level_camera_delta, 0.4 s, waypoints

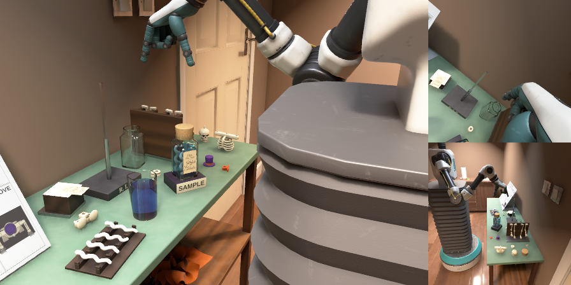R -105 109 834, 0 100 0, -93 0 36, 72, tips 15 -12 123, 15 106 124, 6 44 74, -10 40 67, -21 39 60. Base. Camera 427, 1 34 94, 100 -2 0

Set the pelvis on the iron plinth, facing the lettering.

R500500499500500500499t500500500i500500500m500500500r500500500l499500500 B495562511
